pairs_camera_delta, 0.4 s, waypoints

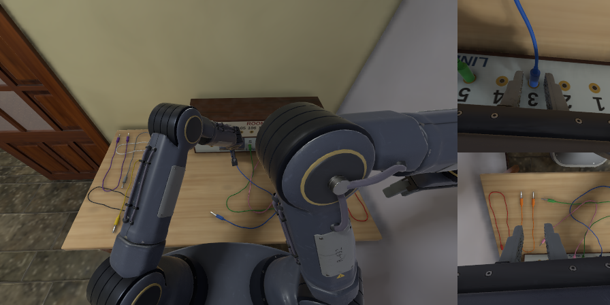R 389 89 424, -1 53 85, -99 8 -7, 29. L 12 -24 906, -1 14 99, -100 2 -2, 29. Base. Head 0 52. Camera 773, 0 -61 -79

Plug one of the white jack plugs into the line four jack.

R: position x=+0 y=+0 z=+0 | L: position x=-33 y=+7 z=-61 rotation rx=-1.2 ry=+4.0 rz=+5.2 | base forward=+0 left=+0 turn_left=+0.0
